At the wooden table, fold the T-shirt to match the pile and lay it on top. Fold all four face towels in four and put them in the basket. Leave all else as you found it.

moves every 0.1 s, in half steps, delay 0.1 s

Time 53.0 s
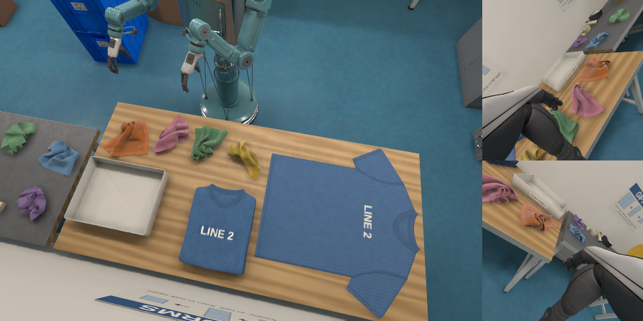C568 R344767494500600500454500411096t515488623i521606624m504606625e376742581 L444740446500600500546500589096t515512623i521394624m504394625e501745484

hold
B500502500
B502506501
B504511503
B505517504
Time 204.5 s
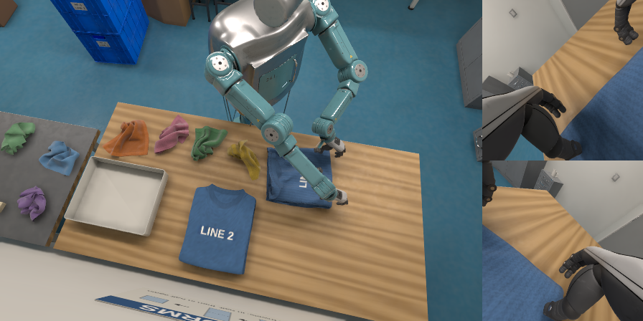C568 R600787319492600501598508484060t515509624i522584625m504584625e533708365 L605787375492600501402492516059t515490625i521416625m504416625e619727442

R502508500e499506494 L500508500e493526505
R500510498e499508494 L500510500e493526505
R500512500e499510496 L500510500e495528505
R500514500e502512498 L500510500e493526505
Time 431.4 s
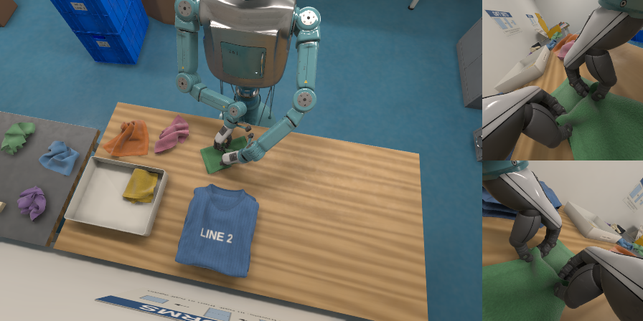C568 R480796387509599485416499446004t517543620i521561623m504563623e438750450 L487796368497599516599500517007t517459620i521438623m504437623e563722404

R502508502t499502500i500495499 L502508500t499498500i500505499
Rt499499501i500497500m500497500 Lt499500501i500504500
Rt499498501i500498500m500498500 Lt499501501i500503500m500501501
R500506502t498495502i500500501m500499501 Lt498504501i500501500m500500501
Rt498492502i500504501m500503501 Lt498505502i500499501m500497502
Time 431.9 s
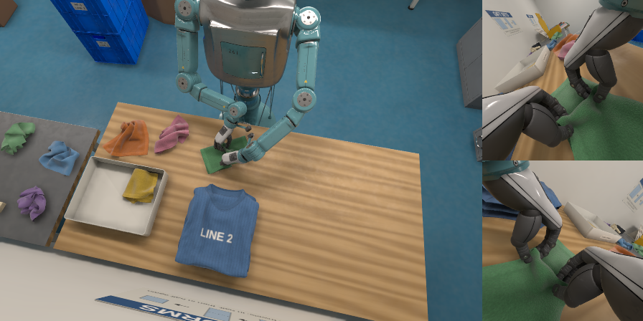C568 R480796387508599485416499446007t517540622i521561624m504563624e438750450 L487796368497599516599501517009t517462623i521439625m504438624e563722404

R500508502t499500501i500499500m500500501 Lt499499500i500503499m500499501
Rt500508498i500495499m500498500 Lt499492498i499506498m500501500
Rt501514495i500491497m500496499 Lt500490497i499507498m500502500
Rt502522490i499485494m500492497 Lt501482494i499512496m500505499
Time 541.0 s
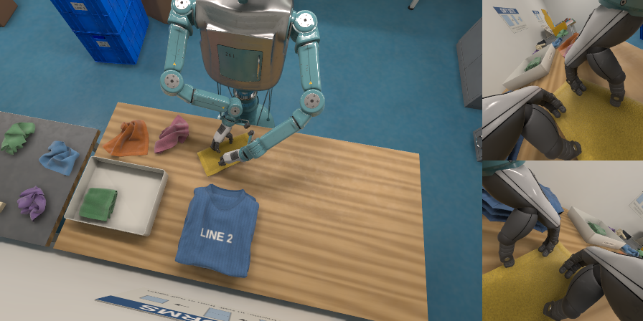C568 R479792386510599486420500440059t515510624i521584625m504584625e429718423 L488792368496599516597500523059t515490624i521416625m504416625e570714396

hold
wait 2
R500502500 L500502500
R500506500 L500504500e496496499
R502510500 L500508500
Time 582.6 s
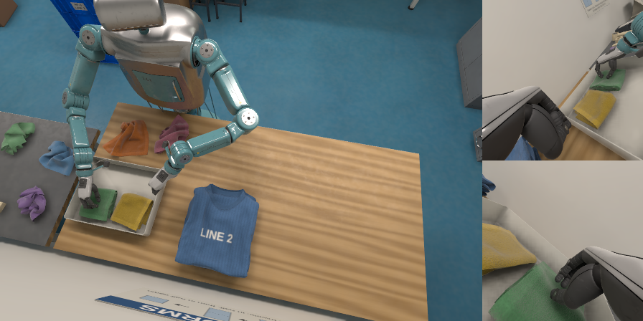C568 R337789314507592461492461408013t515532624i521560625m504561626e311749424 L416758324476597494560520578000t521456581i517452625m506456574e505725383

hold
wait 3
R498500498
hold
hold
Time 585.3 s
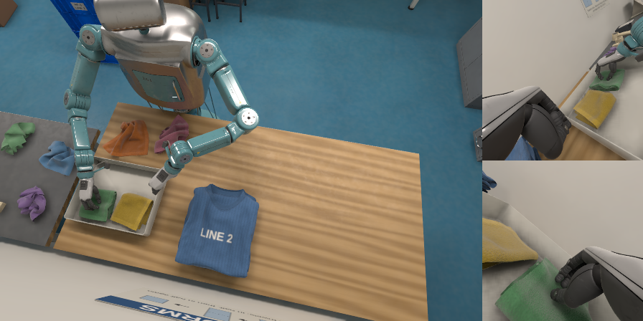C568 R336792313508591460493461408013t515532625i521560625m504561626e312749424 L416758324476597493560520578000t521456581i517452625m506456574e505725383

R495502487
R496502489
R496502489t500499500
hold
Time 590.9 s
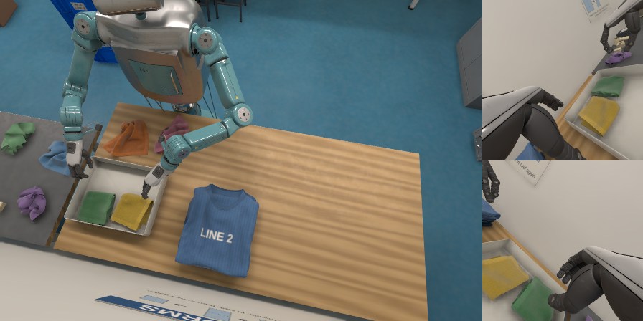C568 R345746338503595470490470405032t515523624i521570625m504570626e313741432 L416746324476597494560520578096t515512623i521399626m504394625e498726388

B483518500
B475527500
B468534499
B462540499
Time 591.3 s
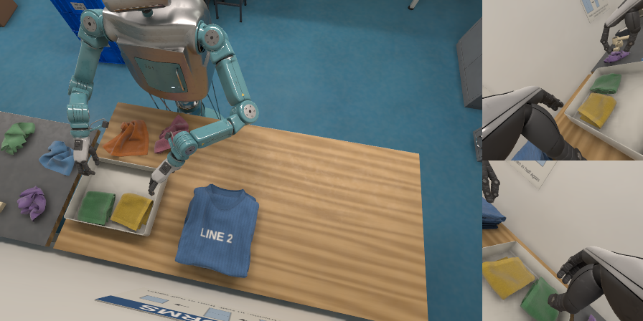C568 R353746343503595470490470405032t515523624i521570625m504570626e321741437 L424746329476597494560520578096t515512623i521399626m504394625e506725393

B459544500
B457546500
B458545499
L500500500 B460543499
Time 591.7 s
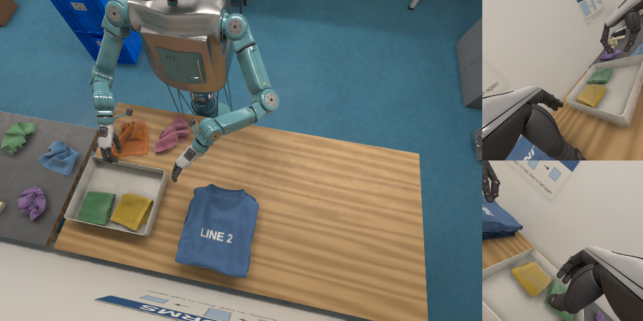C568 R375746357503595470490470405032t515523624i521570625m504570626e343741451 L446746343476597494560520577096t515512623i521399626m504394625e528725407

B464538500
B470532500
B477525500
B485516499
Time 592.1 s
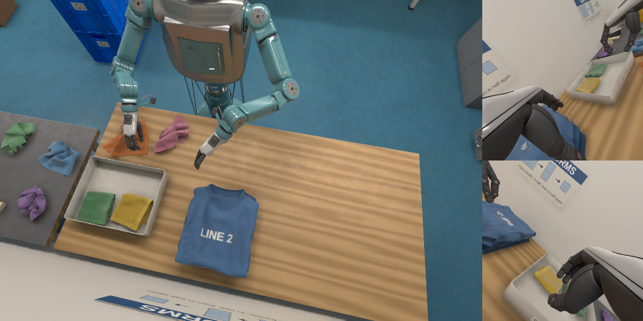C568 R395746370502595470489470405032t515523624i521570625m504570626e363741463 L466746356476597493560520577096t515512623i521398626m504394625e547725419

B494507500
hold
hold
hold
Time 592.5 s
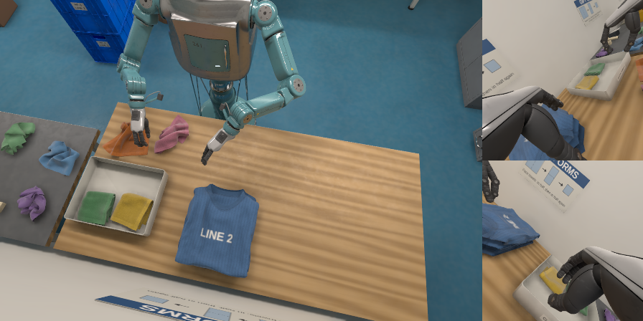C568 R400746373502595470489470405032t515523624i521570625m504570626e368741466 L471746358476597494560520577096t515512623i521398626m504394625e553725422

hold
hold
hold
hold
hold
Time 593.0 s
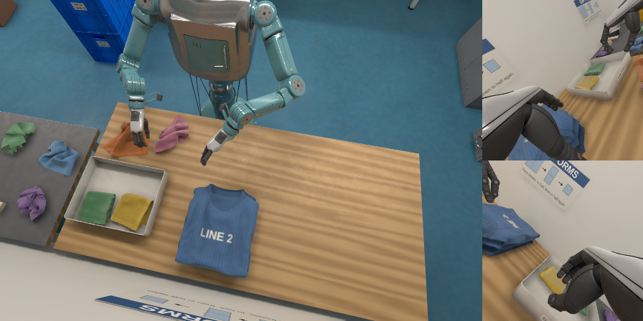C568 R399746372503595470489470405032t515523624i521570625m504570626e368741466 L471746358476597494560520577096t515512623i521398625m504394625e552725422

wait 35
R505506515502498500500 L506500501501496504500t500499500i500498499m500501500
R512514532504498501500 L515498503502490510500t500496501i500501500m500503500
R518522551506496501500 L525498505502484518500t500493502i500499500m500501500
R523526565507494503500 L532498508502480522500t500488503i500502501m500502501
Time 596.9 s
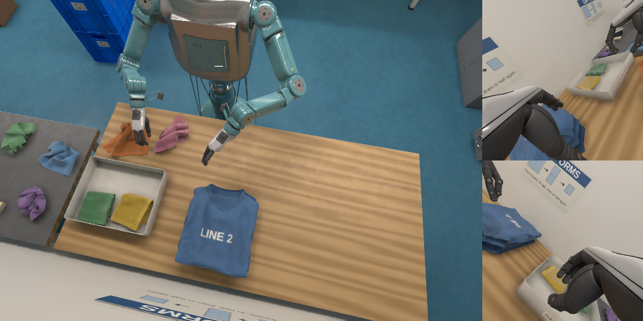C568 R401747376503596471490471405032t515523624i521570625m504570626e367742468 L472746358473596493557521579096t515511623i521400626m504395625e554726423

R524530571509494502500 L532498508503478524500t500496501i500500499m500505500
R524530569509494502500 L530498508503476524500t500496500
R523532565511494502500 L530502506502476522500i500502499
R522530561511494502500 L530502506504478522500i500503499m500505500
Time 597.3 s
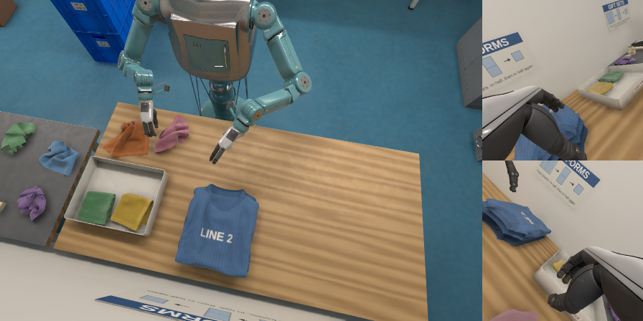C568 R405753390502597476495476403032t515523624i521570625m504570626e365746476 L478745360458590489539528588087t516503625i521402626m504400625e561731431

R521530557509492502500 L528500509505478524500t500498499i500504500m500505500
R519530553509492502500 L526500509503478524500t500497500i500505500m500507500
R518530551509494502500 L522502510503476524500t500496500i500506500
R518528547509494502500m500501500 L522502510503476524500t499495500m500505500
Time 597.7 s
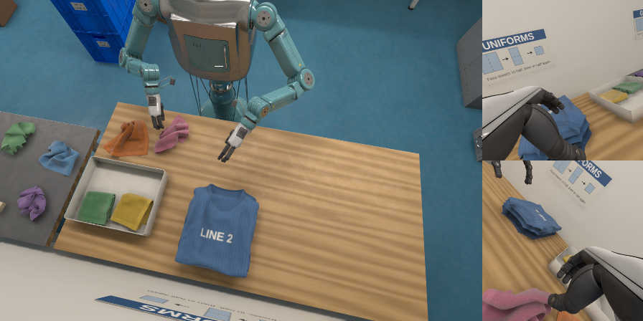C568 R410760403501598482500482402032t515523624i521570625m504570626e364749484 L484745361446582484519531593079t516500624i521406625m504405625e566735439

R514528542511494502500 L520502510503478524500i500505500m500505500
R512530538511494502500 L518502511503478524500t500496500i500506500m500505500
R511528535508494500500 L516504511505480524500t500496500m500505500
R511528533506494501500e492500524 L516504511505482526500t500496500i500505500m500505500
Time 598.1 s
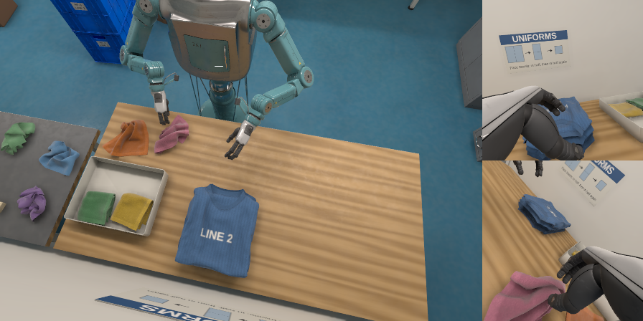C568 R413766412501599489505489401032t515523624i521570625m504571626e364750489 L488745363435572475497530595068t515495625i521413625m504411625e567741448

R511528533504496501500e492500524 L514504511505486527500t500496500i500504500m500505500
R510528531504496501500 L514506509506486529500t500496500i500505500m500505500
R510528529504496499500 L512506510506486529500t500496500m500505500
R509528527504494499500 L513506512506486529500t500496500i500505500m500505500
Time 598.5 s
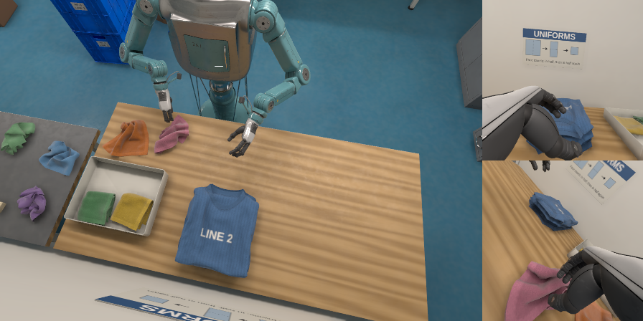C568 R415772419500600493508493401032t515523624i521570625m504571626e363750495 L491745365425559470481524595058t515491625i521419625m504417625e566747457

R509528525506494501500 L513506512506486529500t500496500m500505500
R507528523506496501500 L512506510506486529500t500496500i500504500m500505500
R506528521504496501500 L510506510505486527500t500496500
R505528517504496499500 L509506513505486527500t500496500i500504500m500504500
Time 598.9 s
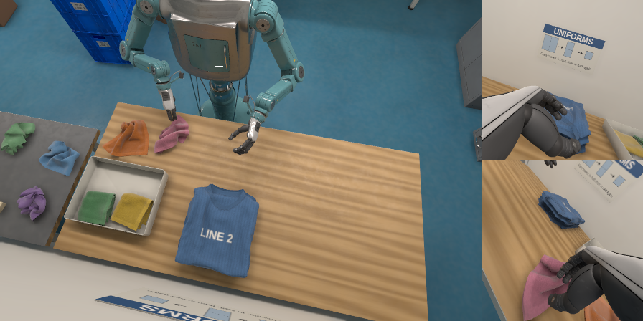C568 R417778425500600496512496401032t515523624i521570625m504571626e362751499 L493746368417543464467514593048t515486625i521423625m504423625e561753466

R505524513504496499500 L506506511505488527500t500496500
R502520510504496501500 L506506509505490524500t500495500
R501516506 L504504507503492518500t500498500
R501512504502498500500 L501504506502494512500t500492498i500506499m500503499
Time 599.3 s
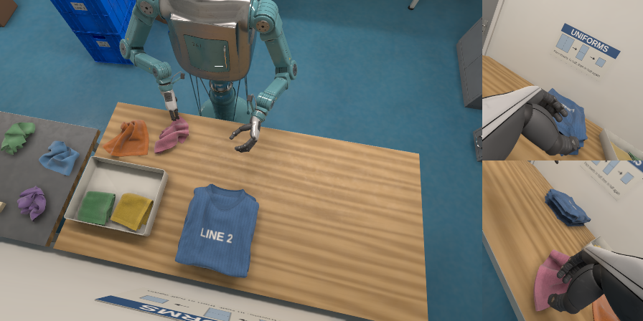C568 R418783428500600499515499401032t515523624i521570625m504571626e362751502 L495746370414529458457503590039t515482625i521427625m504427625e555758474

R500506502 Lt500498500i500501500m500501500
Lt500492498i500505499m500503499
Lt500502501i500497501m500499501
hold
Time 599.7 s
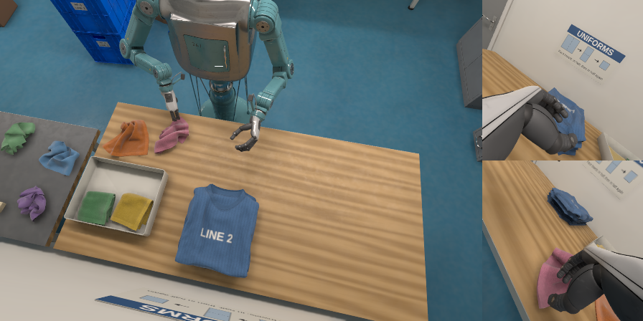C568 R418785429500600500516500401032t515523624i521570625m504571626e362751502 L495747370414524456454500589030t515475623i521431625m504429625e553759477

R500502500
R500510500 Lm500499500
R500520500
R500524500
R500524500
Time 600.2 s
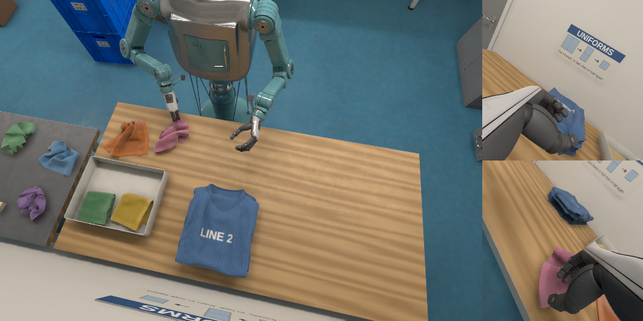C568 R418787429500600500516500401032t515523624i521570625m504571626e362751503 L495747370414525456454500589035t515478625i521428626m504428625e553759476

R500526502
R500524502
R500514500
hold
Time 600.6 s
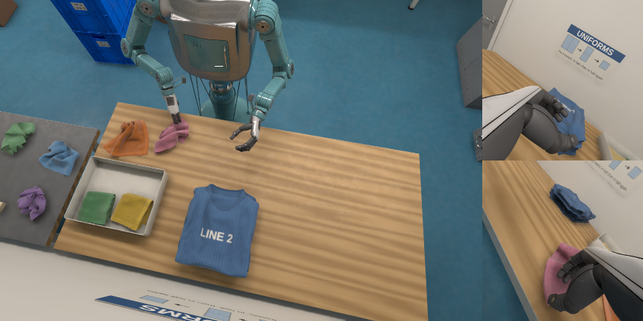C568 R418792429500600500516500401032t515523624i521570625m504571626e363751505 L495747370414525456454500589036t515478625i521428626m504427625e553759476

hold
R500500500
R500502500
R500506500
R500510500
R500512500
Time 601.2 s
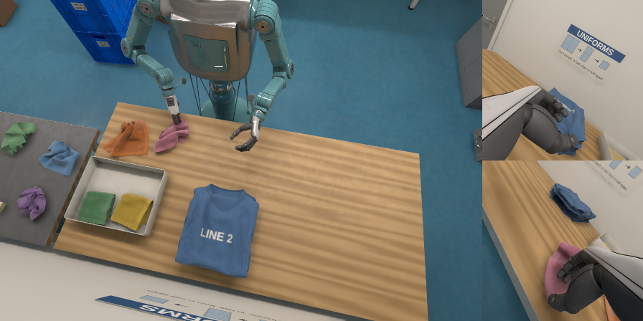C568 R418793429500600500516500401032t515523624i521570625m504571626e363751505 L495747370414525456454500589036t515478625i521428626m504427625e553759476

R500512500
R500512500
R500512500
R500510500
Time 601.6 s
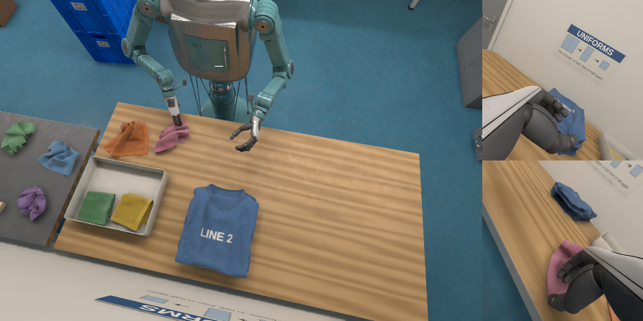C568 R418796429500600500516500401032t515523624i521570625m504571626e363752506 L495747370414525456454500589036t515478625i521428626m504427625e553759476

R500510500500500502500
R500500500500500500500i500501500
hold
hold
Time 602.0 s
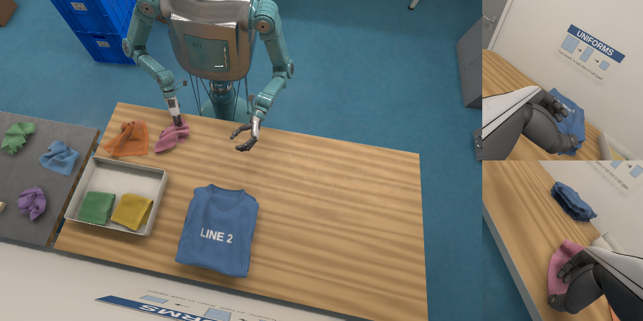C568 R418796428500600499516499401032t515523624i521570625m504570625e364752506 L495747370414525456454500589036t515478625i521428626m504427625e553759476

Ri500501500
hold
Rm500501500
R498502500t501500500
R498504500i500501501
hold
R500506500502500502500
hold
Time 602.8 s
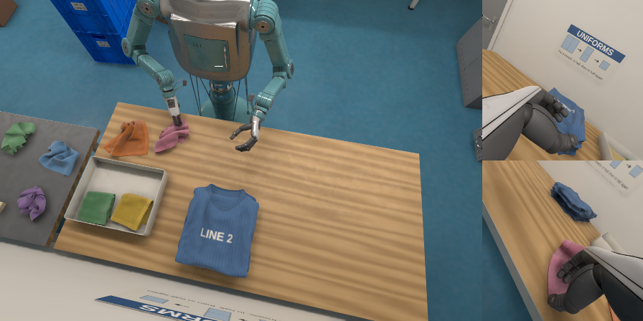C568 R418796428500600499516499401033t515523624i521571626m504571625e363752506 L495747370414525456454500589036t515478625i521428626m504427625e553759476

hold
Rt500501500i500498500
Rt500508499i500493499m500498500
Rt501515496i500489497m500496499
Rt501517496i500488497m500495499
Rt502518494i499488496m500493498
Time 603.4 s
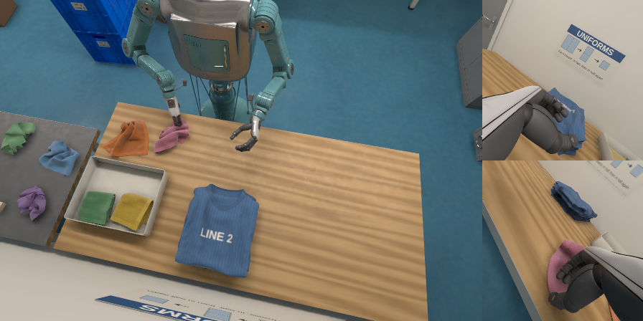C568 R418796428500600500516500401023t515529624i521565625m504569625e364752506 L495747370414525456454500589036t515478625i521428626m504427625e553759476

R500504502500500500500t501511497
R500506502t500504499i500495499m500497500
Rt500498501i500498500m500500501
Rt500496502i500500501
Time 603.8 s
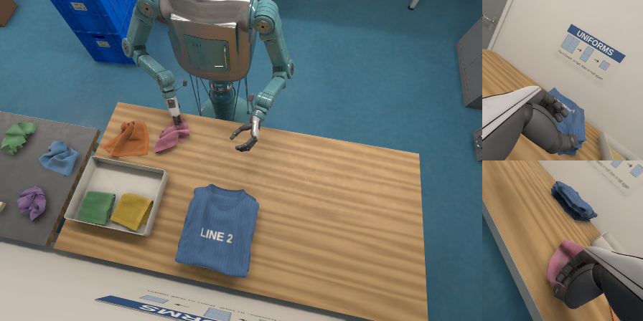C568 R418797428500600499516499401005t516541620i520559623m504563623e364752506 L495747370414525456454500589036t515478625i521428626m504427625e553759476

R500506502t500495502m500501501
Ri500501501
Rt500495501i500503501m500501501
Rt500494502i501504502m500500502
Rt500500501i500502501m500502501
Rt501507498i500497499m500499500
Rt501513496i500493498m500498499
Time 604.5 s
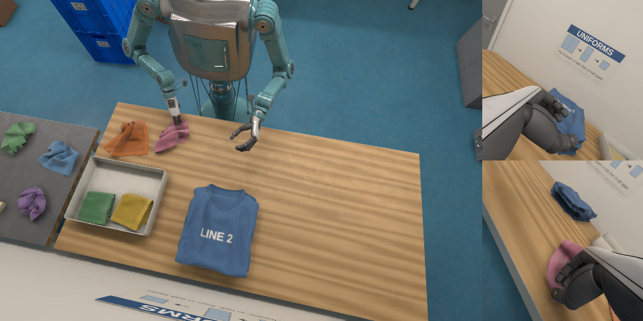C568 R418797428500600499516499401011t515534623i521559624m504562624e364752506 L495747370414525456454500589036t515478625i521428626m504427625e553759476

R498506500t502517494i500490497m500495499
Rt502519492i500487495m500494498
R498506502t502519492m500494498
Rt502520491i499486494m500494498
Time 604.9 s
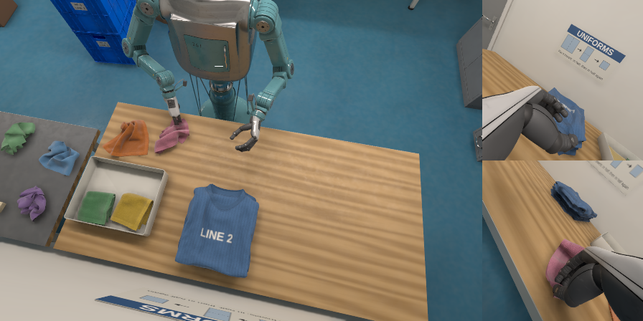C568 R418797428500600499516499401003t516541622i521557624m504560623e364752506 L495747370414525456454500589036t515478625i521428626m504427625e553759476

R500506502
Rt502520491
Ri499485494m501494498
hold
Rt502521491
Ri498485494m500494498
hold
Rm500493497
R500506502t502522490i498484493
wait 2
R502494498
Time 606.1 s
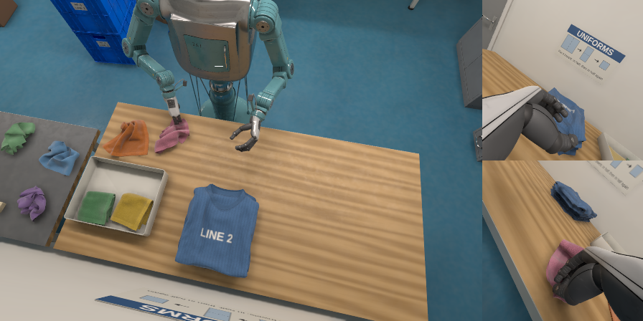C568 R418797428500600499516499401001t516541622i522557624m504559624e364752506 L495747370414525456454500589036t515478625i521428626m504427625e553759476

R502486498
R503474493
R504462489
R506456487i498489495m500494498
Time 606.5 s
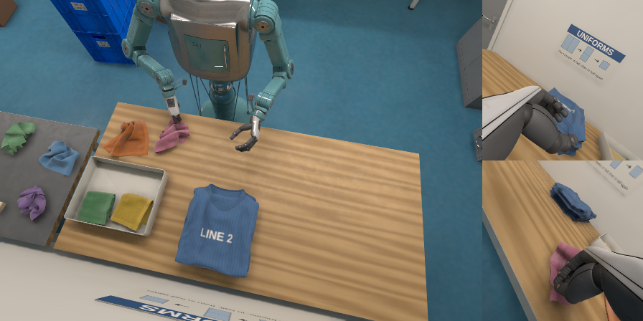C568 R418793427500600500516500401000t516546621i522552623m504558623e364752505 L495747370414525456454500589036t515478625i521428626m504427625e553759476

R504456489502500500500
R502460489i498488495
R502466491t503518491m501493498
R503474493
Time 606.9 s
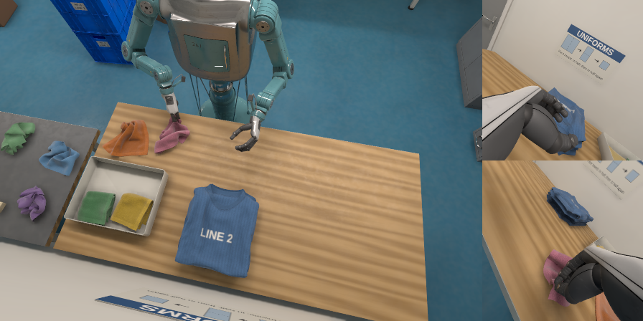C568 R419784425500600500516501401000t515546621i520553624m504557623e364752500 L495747370414525456454500589036t515478625i521428626m504427625e553759476

R503482495i500486494
Rt503519491
hold
R500500500m500493497
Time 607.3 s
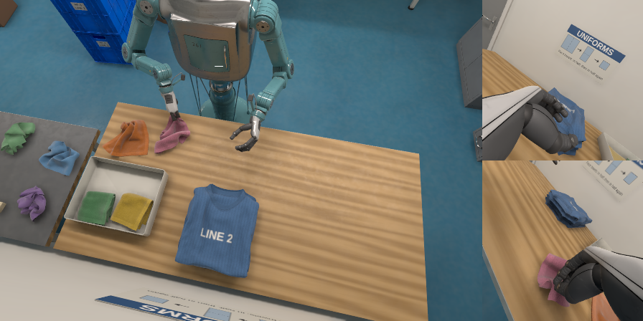C568 R419781424500600501516501401000t516546621i523552624m504557624e365752497 L495747370414525456454500589036t515478625i521428626m504427625e553759476

Rm500492497
Rt503519491i497487494
hold
Rt503519491i497486494
hold
R500494498500502500500t503520490
R501486494m501491496
R502478489498502498500
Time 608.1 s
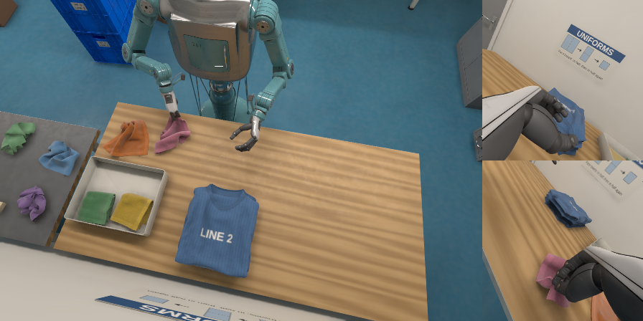C568 R419780424500600501515501401000t516547622i524551624m504557625e365752497 L495747370414525456454500589036t515478625i521428626m504427625e553759476

R502472487496502499500i496486493
R502468487496504501500
R502468487498504500500
R501468485498504498500i494491496
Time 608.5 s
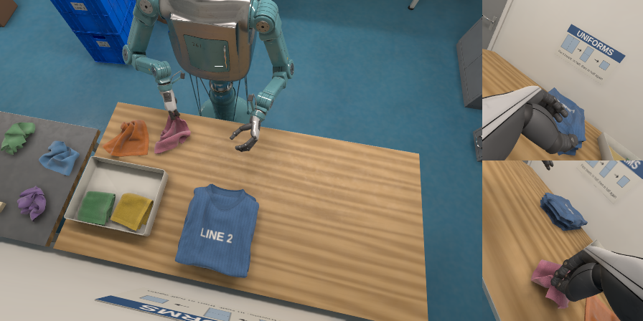C568 R420774421500600498513498401000t516551620i525546622m504557625e366752493 L495747370414525456454500589036t515478625i521428626m504427625e553759476

R504468487496502499500
R502470487496502501500i495492496
R502474489498502500500t503515492i496489494
R502480491
